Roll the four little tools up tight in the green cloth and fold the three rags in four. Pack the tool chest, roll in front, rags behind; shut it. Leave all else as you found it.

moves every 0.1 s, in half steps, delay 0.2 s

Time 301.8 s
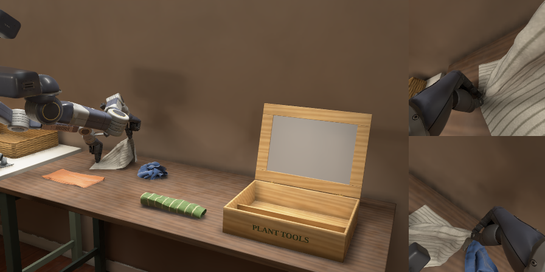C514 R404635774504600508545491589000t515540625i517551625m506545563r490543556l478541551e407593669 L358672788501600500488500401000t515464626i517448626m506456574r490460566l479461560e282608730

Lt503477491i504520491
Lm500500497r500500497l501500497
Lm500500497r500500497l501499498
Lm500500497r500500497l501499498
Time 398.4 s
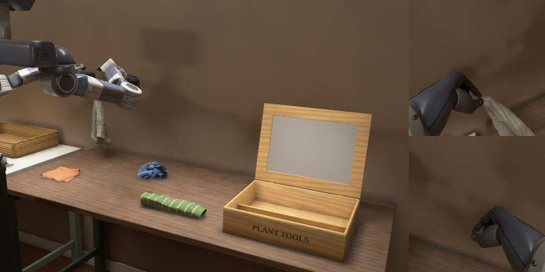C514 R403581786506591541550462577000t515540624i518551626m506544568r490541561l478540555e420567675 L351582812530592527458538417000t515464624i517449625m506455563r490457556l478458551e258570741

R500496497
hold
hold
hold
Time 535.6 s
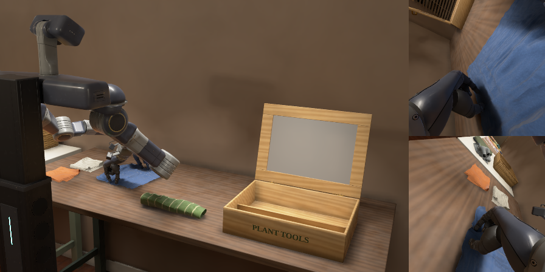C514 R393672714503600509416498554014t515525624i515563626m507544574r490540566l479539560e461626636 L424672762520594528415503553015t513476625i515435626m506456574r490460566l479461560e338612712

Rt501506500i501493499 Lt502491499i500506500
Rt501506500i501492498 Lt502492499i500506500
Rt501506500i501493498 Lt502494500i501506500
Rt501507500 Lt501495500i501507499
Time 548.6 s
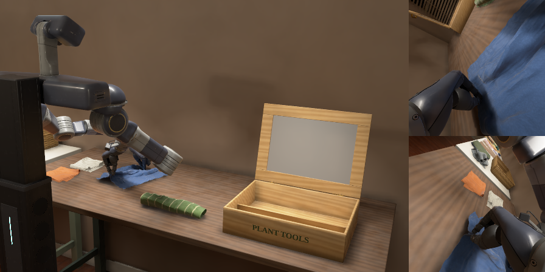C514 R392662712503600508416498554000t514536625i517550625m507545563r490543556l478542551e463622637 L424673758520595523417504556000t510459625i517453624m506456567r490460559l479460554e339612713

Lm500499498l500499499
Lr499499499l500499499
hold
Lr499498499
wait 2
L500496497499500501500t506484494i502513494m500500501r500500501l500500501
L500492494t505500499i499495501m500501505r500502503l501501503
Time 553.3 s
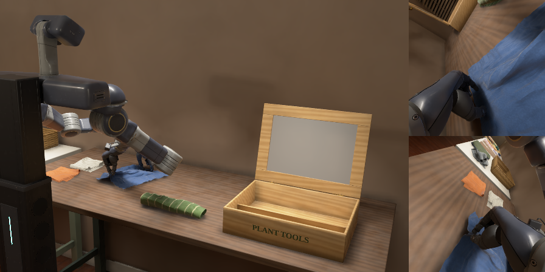C514 R392662712503600508416498554000t514536625i517550625m507545563r490543556l478542551e463622637 L428673756512598518416501554027t515483624i515426626m506456574r490460566l479461559e347608713

Li500507500
Li500507499
L494506497499500501500i501508499
Li501508499
Lt501500500
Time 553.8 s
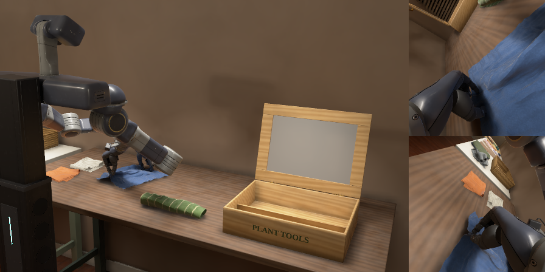C514 R392662712503600509416498554000t514536625i517550625m507545563r490543556l478542551e463622637 L428673756513598517416501555024t514484624i515434626m507456574r490460566l479461559e347608713

Li501505500
L496506499i501506500
Li501506500
Li501507499
Li501508499
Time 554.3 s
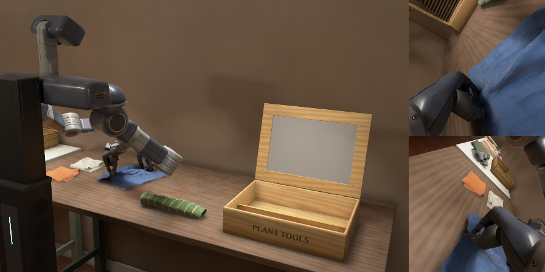C514 R392662712503600509416498554000t514536625i517550625m507545563r490543556l478542551e463622637 L428672756513598517416502555021t515484624i515439626m507456574r490460566l479461559e347607712

Li501508499
Li501508499
Li501508498
Li501508498
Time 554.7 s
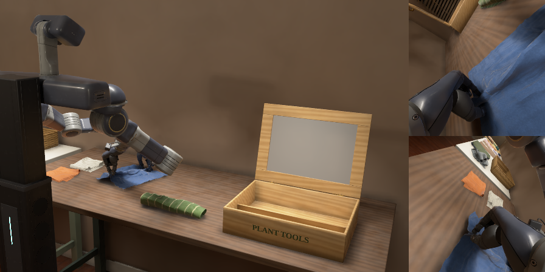C514 R392662712503600509416498554000t514536625i517550625m507545563r490543556l478542551e463622637 L428672755513598517416502555019t515484624i516443627m507456574r490460566l479461559e348607712

Lt500494500i501506498
Lt501488499i502510497m500500498r500500498l500500498
Lt502482497i503514494m500500497r500500497
Lt502482496i503514494m500500497l501500497
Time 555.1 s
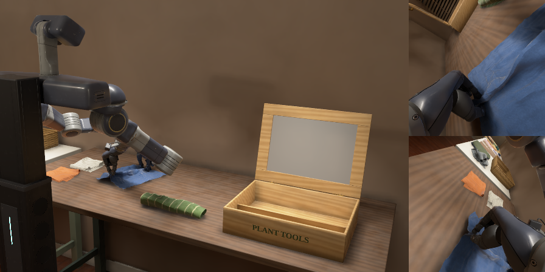C514 R392662712503600509416498554000t514536625i517550625m507545563r490543556l478542551e463622637 L428673756513598517416501555014t515482624i517450625m507456574r490460566l479461559e347607712

Lt502483496i502511494m500500497r500500497
Lt502485497i502511494m500500497r500500497l501499498
Lt502485497m500500497l501499498
Lt503485497m500500497r500500497l500500498
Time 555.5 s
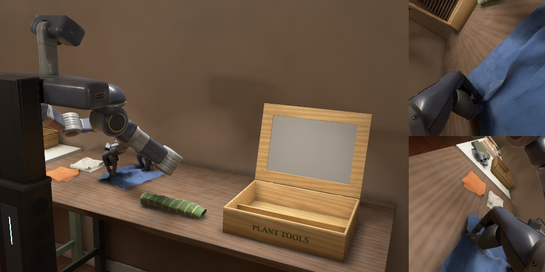C514 R392662712503600508416498554000t514536625i517550625m507545563r490543556l478542551e463622637 L427673756512598517416501554001t514473623i518458622m507456571r490460563l479461556e347607712

Lt503484497m500500497l500500498
Lt503485496m500500497r500499497l500500498
Lm500500497l500499498
Li502514493r500499498l500499498
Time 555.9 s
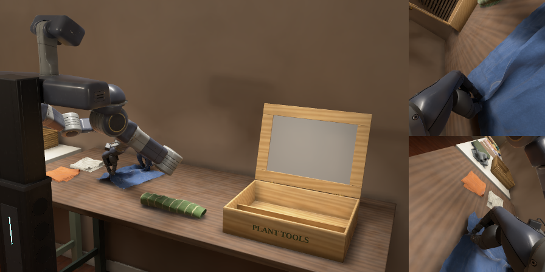C514 R392662712503600509416498554000t514536625i517550625m507545563r490543556l478542551e463622637 L427673756512598517416501554000t513471623i518456623m507456567r490460559l479460554e347607712

Lm500499498r500499499
Lr500499499l500499499
Lt503485496
Lr499499499
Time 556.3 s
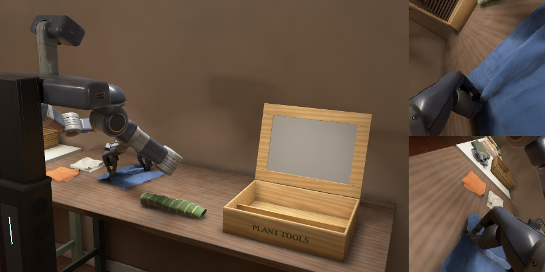C514 R392662712503600508416498554000t514536625i517550625m507545563r490543556l478542551e463622637 L428673756512598517416501554000t513470623i518456623m507456564r490459557l478459552e347607712

Lr499499499
hold
hold
Lr500499500
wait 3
L497498494
L497494494
L497486494
L497478494t502490498i501509496
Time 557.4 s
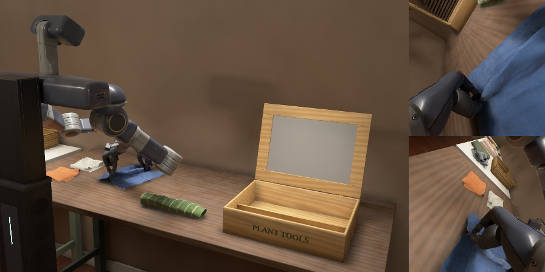C514 R392662712503600508416498554000t514536625i517550625m507545563r490543556l478542551e463622637 L428673756512598517416501554000t513470623i518456623m507455563r490457556l478458551e347608713

L497474494t502495499i500504498
L497472494
L497474494t502494499
L496474496
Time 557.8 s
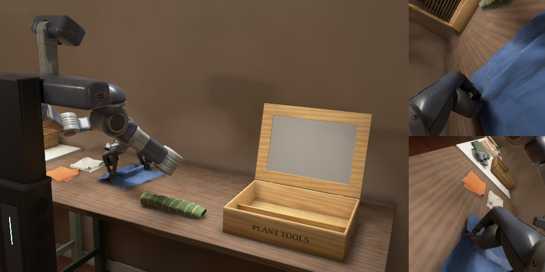C514 R392662712503600508416498554000t514536625i517550625m507545563r490543556l478542551e463622637 L427668755512598517416501554000t513471624i518457623m507455563r490457556l478458551e344607713

L498476496m500500501
L498478496
L498484496e494490503
L498488496
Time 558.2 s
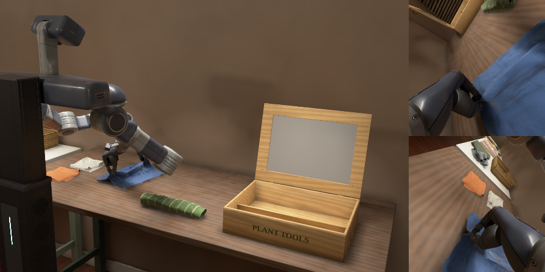C514 R392662712503600508416498554000t514536625i517550625m507545563r490543556l478542551e463622637 L427664755512598517416501554000t513471624i518458622m507455563r490457556l478458551e342607715

hold
hold
hold
R500492494 L498492493
R501486490 L498486490500498500500
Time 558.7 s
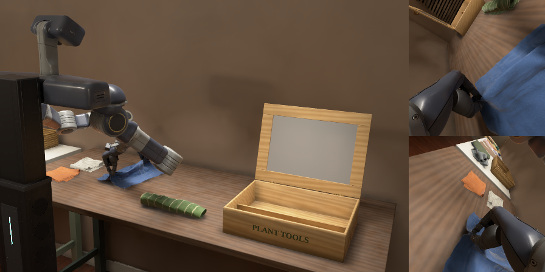C514 R392662712503600508416498554000t514536625i517550625m507545563r490543556l478542551e463622637 L427662755512598517416501554000t513471624i518458622m507455564r490457556l478458551e341605715

R502480486501498499500 L497480489500496500500
R504476481 L498476487
R505470480500498497500 L497472486500496500500
R506468479500496497500 L498470484
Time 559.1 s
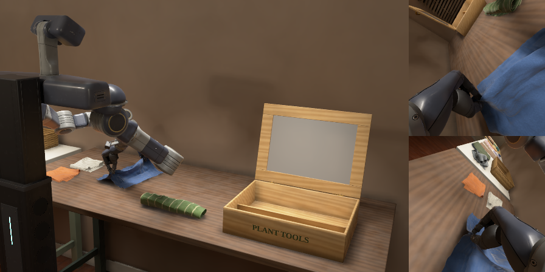C514 R392659711503600509416498554000t514536625i517550625m507545563r490543556l478542551e464622637 L427659753512598517415501553000t513471624i518458622m507455564r490457556l478458551e339606716

R505468477500496497500 L498470484501496501500
R505470477501498499500e514486497 L499470483501496501500
R505470477501498499500 L498470482500496500500
R505472474500496497500 L498470482500496500500
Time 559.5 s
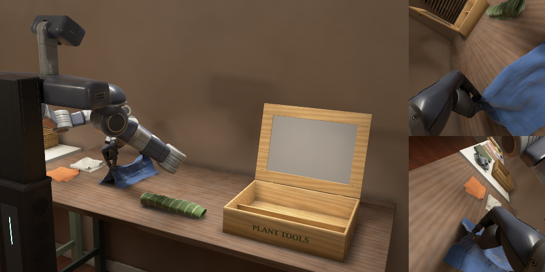C514 R394653706505599509414499552000t514536625i517550625m507545563r490543556l478542551e467620636 L426653751511598518414501551000t513471624i518458622m507455564r490457556l478458551e335605717

R505472474500496497500 L498472482500496500500e489490506
R508472474503496497500 L498472482500496500500e489488506
R508472474 L498472479500496500500
R508474471501496499500 L499472477500496500500
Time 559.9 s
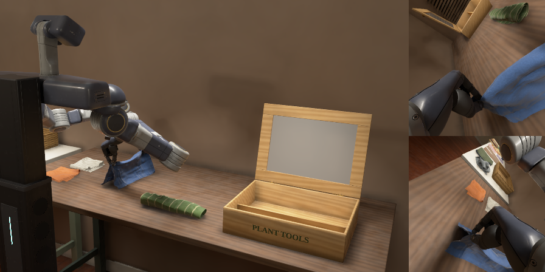C514 R395646701506599510413500549000t514536625i517550625m507545563r490543556l478542551e470617635 L426646747510598518412500548000t513471624i518458622m507455564r490457556l478458551e332604718

R506476470501496499500 L499474477500496500500
R506476470503496500500 L499476477500496500500
R509476470503496500500 L499476477500496500500
R509476470503496497500 L499474477500496500500
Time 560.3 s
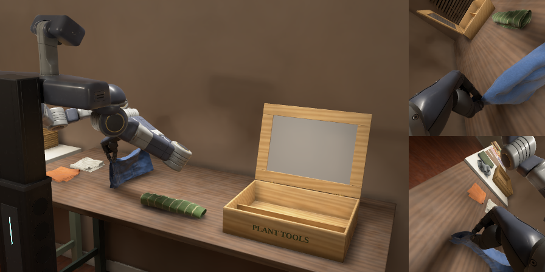C514 R397640695507599513412500547000t514536625i517550625m507545563r490543556l478542551e472616632 L426641742510598519411500545000t513471624i518458622m507455564r490457556l478458551e329603718

R506480473503496497500 L498476479
R505482477 L498480482500498500500
R505486483500498500500 L500486486500498500500
R504490487 L500490489500498500500
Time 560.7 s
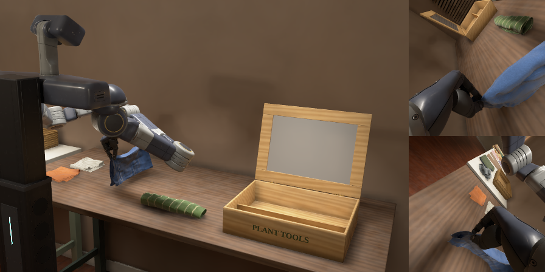C514 R399636689508599515410500545000t514536625i517550625m507545563r490543556l478542551e475615629 L426636738509598519410500543000t513471624i518458622m507455564r490457556l478458551e328602719

hold
hold
L499498499
hold
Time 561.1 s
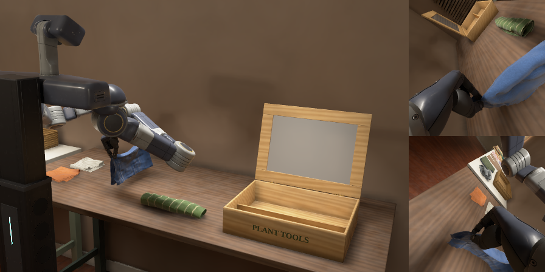C514 R400634687507599515410500544000t514536625i517550625m507545563r490543556l478542551e476615627 L426634736509598519409500542000t513471624i518458622m507455564r490457556l478458551e327601719

hold
hold
hold
R497498497501500499500
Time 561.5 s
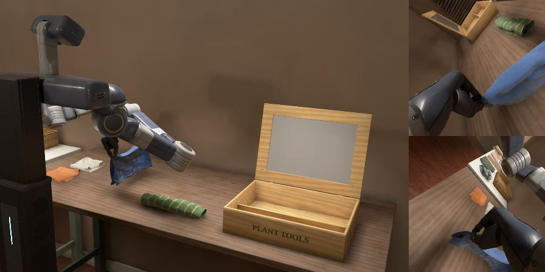C514 R399634687507599515410500544000t514536625i517550625m507545563r490543556l478542551e475615628 L426634737509598519409500542000t513471624i518458622m507455564r490457556l478458551e327601719

hold
hold
R499506499 L499506499
R496514499 L496512502
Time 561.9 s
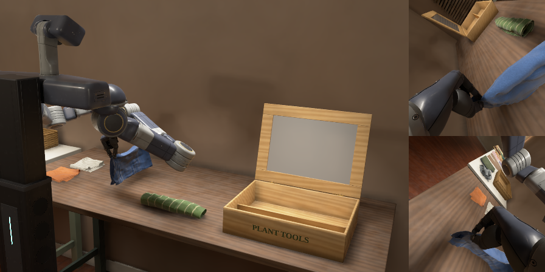C514 R399634687508598515410500544000t514536625i517550625m507545563r490543556l478542551e475614628 L426634737509598519409500542000t513471624i518458622m507455564r490457556l478458551e327601719

R493520499503500500500 L494520503501500499500
R489526500 L490526505e490510496
R484528502500500497500 L486528506501500499500
R480526503500500494500 L482526508501500496500
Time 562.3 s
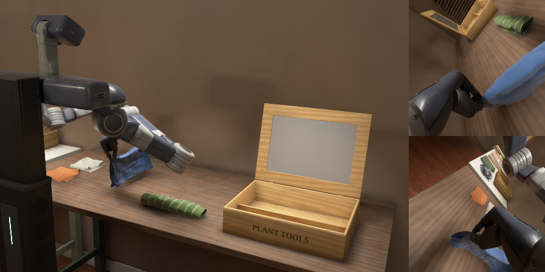C514 R399637687508598516410500544000t514536625i517550625m507545563r490543556l478542551e475616627 L425637737509598519409500542000t513471624i518458622m507455564r490457556l478458551e327603719

R476524508498500493500e490496529 L478524509498502493500
R472522509497502492500e486492539 L473520511497502492500
R471520511497502492500e480492542 L472520512497502492500
R471520511497502492500 L471520511495502490500
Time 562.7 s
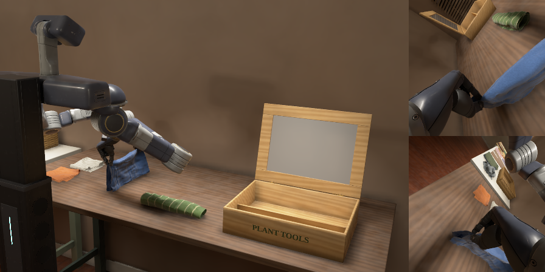C514 R395643689511598515410503544000t514536625i517550625m507545563r490543556l478542551e472617630 L422643739512597519410503542000t513471624i518458622m507455564r490457556l478458551e322607717

R472520512497502492500 L471520511495502490500
R472520512497502492500 L471520511497502492500
R473520511497502492500 L472520512497502494500
R473520511498502493500 L473520511497502494500
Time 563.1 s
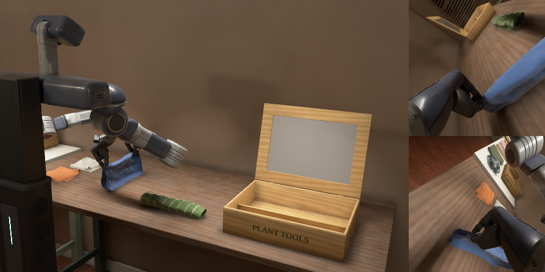C514 R389647692518598512411511545000t514536625i517550625m507545563r490543556l478542551e468616639 L416647742519597516411511544000t513471624i518458622m507455564r490457556l478458551e317612714

R473520511497502494500 L473520511497502492500
R473522511497502494500 L472522509497502492500
R473520511498500493500 L473522511497502494500
R473520511498500493500 L473522511497502494500e490508493
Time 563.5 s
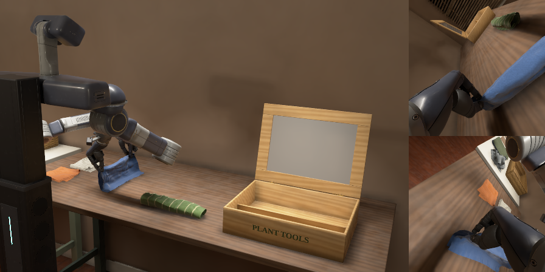C514 R383653695524597509413517546000t514536625i517550625m507545563r490543556l478542551e462616646 L410653745526596513412518545000t513471624i518458622m507455564r490457556l478458551e313617710

R473522511497502494500 L473520511497502494500e490508490
R473522511496502493500 L473520511497502494500e493508490
R473520511497502492500 L473522511497502492500
R473520511498502493500 L473522511497502492500
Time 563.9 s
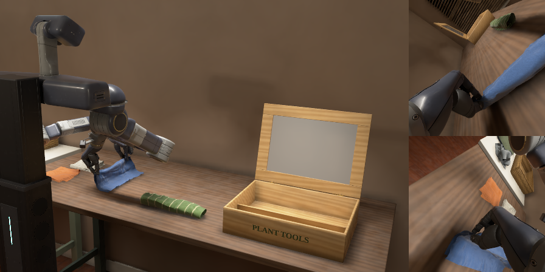C514 R377658698529596506414523546000t514536625i517550625m507545563r490543556l478542551e455615652 L404658748530595510414523546000t513471624i518458622m507455564r490457556l478458551e311620708

R473522511498502493500 L475520509497502494500
R475522509497500494500 L475520509497502494500
R475520509497500494500 L473522511498502493500
R475520509498502493500 L473522511498502493500
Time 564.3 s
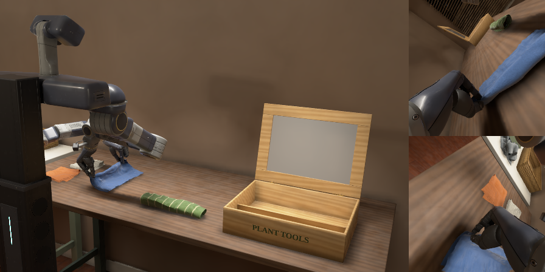C514 R371662701535594503417529547000t514536625i517550625m507545563r490543556l478542551e448614657 L399662751536593507416529546000t513471624i518458623m507455564r490457556l478458551e309622706

R473522511498502493500 L473520511497500494500
R475522512497502494500e464490518 L475520509497502494500
R478518509497502494500 L478518509497502494500
R480514506498500496500 L480516506497502494500
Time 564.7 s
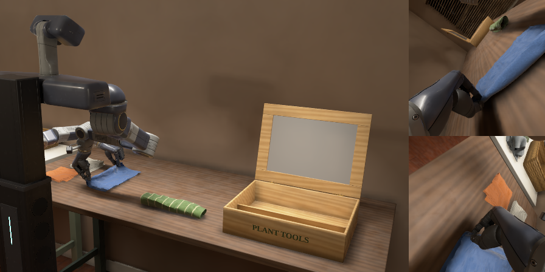C514 R366667703539592501419534547000t514536625i517550625m507545563r490543556l478542551e440614661 L394667754540591505418534546000t513471624i518458623m507455564r490457556l478458551e309624704

R485512505500500497500 L486510503
R492508503500500497500 L490506502500500497500
R497502500
hold
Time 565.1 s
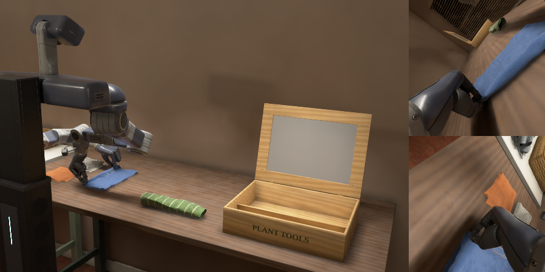C514 R362671705543590499420538547000t514536625i517550625m507545563r490543556l478542551e433612664 L389671756544590503420538547000t513471624i518457623m507455564r490457556l478458551e310624704

Lt503492498i501505498
Lm500500499
R500500497
L500500497t503492498i501506497
R499498499t502517494i502485493m500500501r499499501 Lt502493499i500503499m500500501r500500501l500500501
R497496500t501506497i500498498m500499505r500498503l500500502 L497498500t502499500i498491502m500501505r500500503
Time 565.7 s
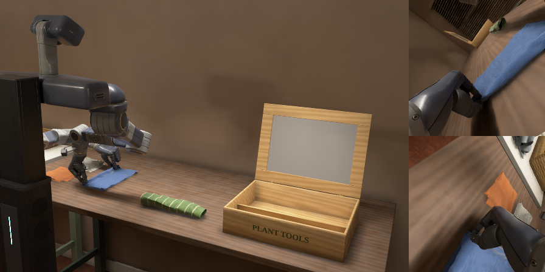C514 R362671706543590499420539547000t514536625i517550625m507545563r490543556l478542551e432612665 L389671756545589503420538546000t513471624i518457623m507455563r490457556l478458551e310624704

R496494502t501493499i497517501m500499508r500499505l501497505 L494494500t502506501i498481503m500502508r501504506l501501504
R494494500t500487500i495519500m500501507r500498506l501498504 L494492500t502509501i498479502m500500506r500504506l501502505
R494494500t501486501i497519500m500500506r500499504l500499503 L496492499i498479501m500500506r500502506
R496494499t500492501i499508500m500500502l500500502 L496494499t500506500m500501503
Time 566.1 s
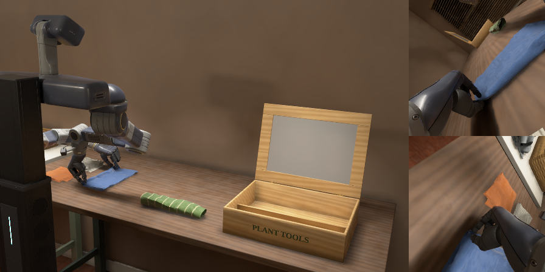C514 R361670706543590499420539547002t515534624i517558626m507544569r490542560l478540554e431612665 L388671756544590503420538546006t515472624i516445625m507457569r490459560l478459554e310624704

R496494499t500498500m500500502r500500502 L494494500m500501503r500499503l500500502
R494494500m500500501r500500502l500500502 L496494502t500501500
R496494502r500500502 L497494500l500500502
Rr500500502l501500502
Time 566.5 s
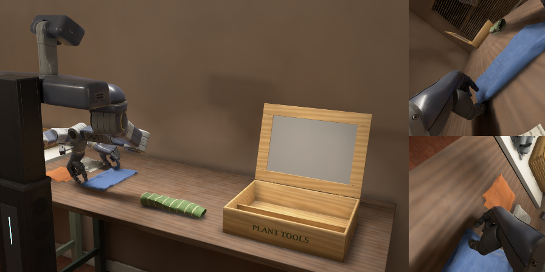C514 R360670706543590499420539547020t515523625i515571626m507544572r490541563l478540557e430611665 L387670757544590503420538546021t515479624i515428626m507457573r490460565l478460557e309623705

Rm499499501l501500501 L500498497
Ll501501501
Rl500500501
hold
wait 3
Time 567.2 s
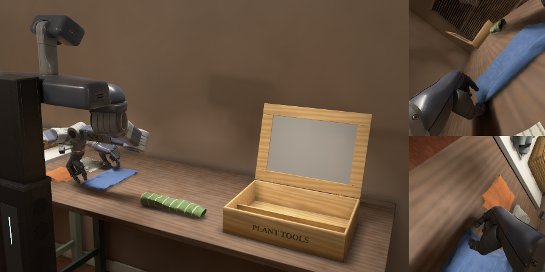C514 R359669707543590499420539547018t515524624i515570626m506543574r490541566l478539560e429611666 L386669757545589503420538546021t515479625i515428626m507457574r490460566l479461560e309623705

hold
L501498496
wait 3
R504488496502502504500t500493500i500507500 L500486497502498504500t500505500i500495500
R508476494504502507500 L499474499502496507500e483492503
R511464494506502511500 L497464500505494510500e476488502
R514458494506504514500 L494458500506490514500
R518458492506506514500 L493458499503488514500
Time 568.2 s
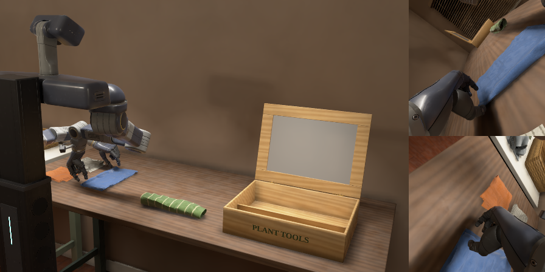C514 R360667707541591500420536548026t515519624i515575626m506543574r490541566l478539560e432611665 L386667757542591504419536545026t515482625i515424626m507457574r490460566l479461560e307623705

R522466494505510515500 L493464496499486513500
R527478495501516517500 L491476495490484510500
R530488495496522519500e540514475 L490486493483482509500
R532492495495524517500 L490492490480480509500
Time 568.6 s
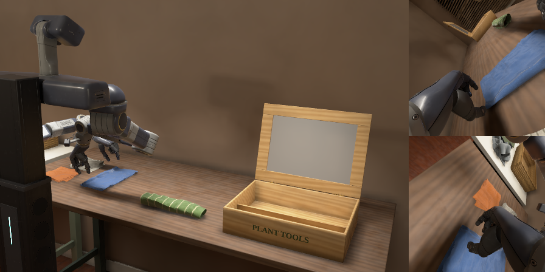C514 R363658706530595502419525553029t515517624i515577626m506543574r490541566l478539560e440612662 L384659758532594509412527539028t515484625i515423626m507457574r490460566l479461560e302621704

R535494495495524517500 L488494489482478508500
R535496495496524519500 L488496489482478508500
R534496496496524519500 L488494489480480506500
R534498496495522517500 L488496489480480506500e487494499
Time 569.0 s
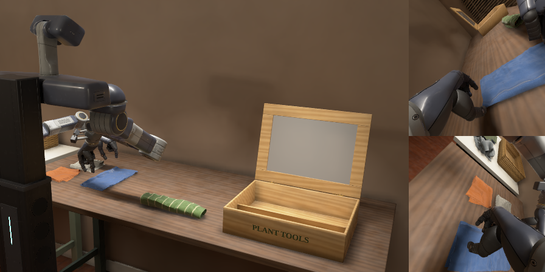C514 R369657705517598495426516566029t515517624i515577626m506543574r490541566l478539560e448616655 L381657756525597501405524521029t515484625i515423626m507457574r490460566l479461560e299620704

R534498496495522517500 L487496491482480508500
R534496493495524517500 L488496492482480508500
R534496493498524517500 L488496489482478508500
R535498495498524517500 L490496488480478506500
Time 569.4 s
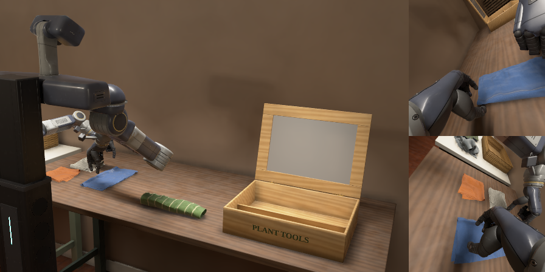C514 R376656704502600491437509578029t515517624i515577626m506543574r490541566l478539560e454622646 L378656754521597490402521503029t515484625i515423626m507457574r490460566l479461560e296620703

R535498495495524517500 L488496489480480506500
R532496495495522517500 L487496491482480508500
R532498495496522519500 L487496491482480508500
R532498495496524519500e506520453 L488498489482480508500
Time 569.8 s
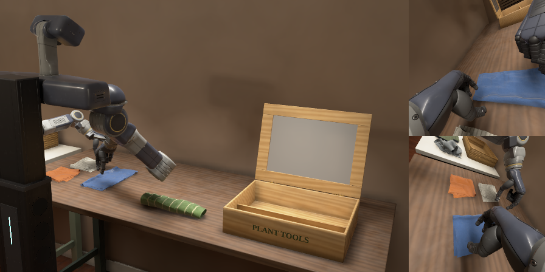C514 R383656703487598489452503588029t515517624i515577626m506543574r490541566l478539560e457629636 L376656752518596479402515484029t515484625i515423626m507457574r490460566l479461560e294620701

R532498495495524517500 L491498489482480508500
R528500499496524516500 L494498486482478508500
R527502503496524516500 L495500485483478506500
R523502508498526511500 L497502480490476502500e482510478
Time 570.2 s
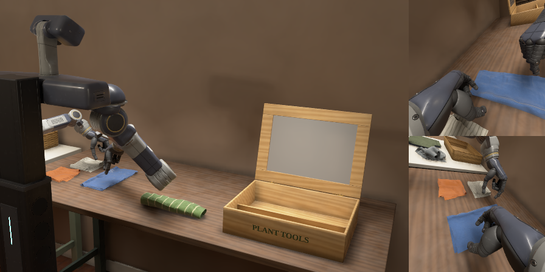C514 R389655703471595490468501595029t515517624i515577626m506543574r490541566l478539560e458633625 L373656750516593468405506468029t515484625i515423626m507457574r490460566l479461560e292620700

R517502514500528506500 L499504477496472499500e478518465
R512504517503530503500 L503506473499470499500
R509506520503530503500 L505506472500470497500
R509508522502530504500 L508506471500472497500
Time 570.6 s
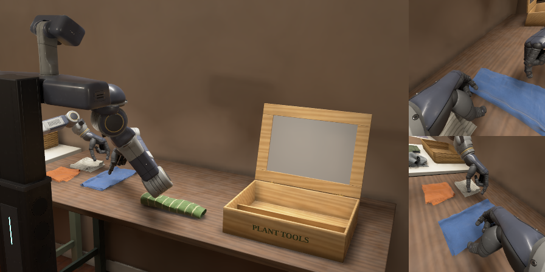C514 R394656705461592495487500599029t515517624i515577626m506543574r490541566l478539560e455638619 L372656746521591464413500450029t515484625i515423626m507457574r490460566l479461560e288622695

R511508524500530503500 L509506470499472499500
R511506524500530503500 L509506470499472499500
R508506524502530504500 L508506471499472499500
R506508522503528503500 L506506470499470499500e501526455
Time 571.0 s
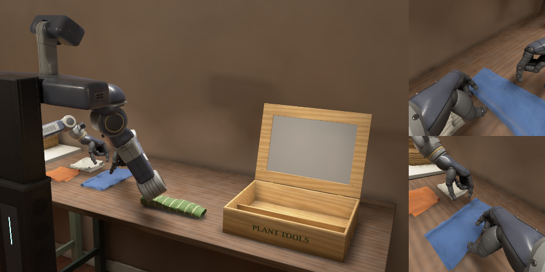C514 R396657711459591505510499599029t515517624i515577626m506543574r490541566l478539560e450640618 L374658740530590469426501433029t515484625i515423626m507457574r490460566l479461560e286629685

R508506524503528503500 L506506470499472499500
R508506521502526504500 L509506473499474499500
R506506517500524503500 L508504477500478500500
R505504513501518501500 L506504481500484500500
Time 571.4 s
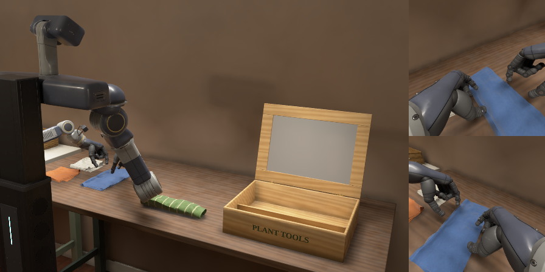C514 R398659717459590515531498595029t515517624i515577626m506543574r490541566l478539560e446642619 L376659735538589475443501418029t515484625i515423626m507457574r490460566l479461560e286635674

R503500508501512501500 L504502487500488500500
R503500503500506500500 L501500493
hold
L500500497
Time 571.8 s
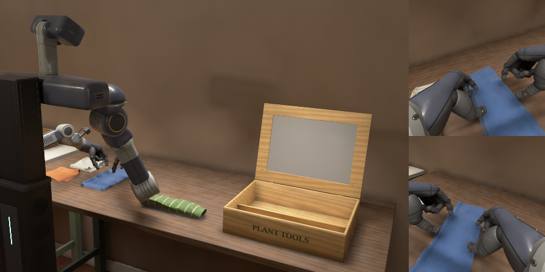C514 R399660720460589521544499590029t515517624i515577626m506543574r490541566l478539560e444643621 L377660731541589481455502411029t515484625i515423626m507457574r490460566l479461560e289640667

hold
hold
R500504500e506498503 L500504497
R499510501e504498501 L501510499
R500516503e500500497 L501516499
